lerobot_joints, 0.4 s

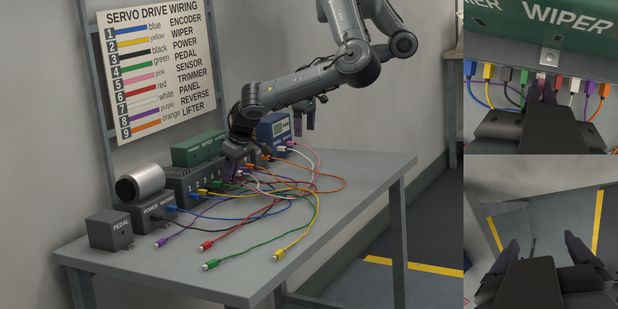R joints -39 4 -7 121 12 -76 13, 221 -238 847, 9 -2 -100, -29 -96 -1, 94. L joints -29 42 6 108 -45 -35 47, 341 382 873, 40 -13 -91, -33 -95 0, 13. Torso joints 578. Base. Camera -197 2014 1411, 29 -92 -27, -96 -27 -11
{"right_j1.pos": -38.9, "right_j2.pos": 4.0, "right_j3.pos": -6.6, "right_j4.pos": 120.8, "right_j5.pos": 11.8, "right_j6.pos": -76.3, "right_j7.pos": 13.1, "right_grip.pos": 100, "left_j1.pos": -29.4, "left_j2.pos": 41.8, "left_j3.pos": 6.5, "left_j4.pos": 108.4, "left_j5.pos": -45.1, "left_j6.pos": -34.5, "left_j7.pos": 46.8, "left_grip.pos": 13, "t1.pos": 577.9, "forward.pos": 0.0, "left.pos": 0.0, "turn_left.pos": 0.0}

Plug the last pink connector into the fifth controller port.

{"right_j1.pos": -38.7, "right_j2.pos": 3.9, "right_j3.pos": -6.4, "right_j4.pos": 120.7, "right_j5.pos": 11.7, "right_j6.pos": -76.4, "right_j7.pos": 13.0, "right_grip.pos": 100, "left_j1.pos": -26.7, "left_j2.pos": 41.5, "left_j3.pos": 5.1, "left_j4.pos": 107.6, "left_j5.pos": -46.2, "left_j6.pos": -35.6, "left_j7.pos": 47.6, "left_grip.pos": 0, "t1.pos": 577.9, "forward.pos": 0.0, "left.pos": 0.0, "turn_left.pos": 0.0}
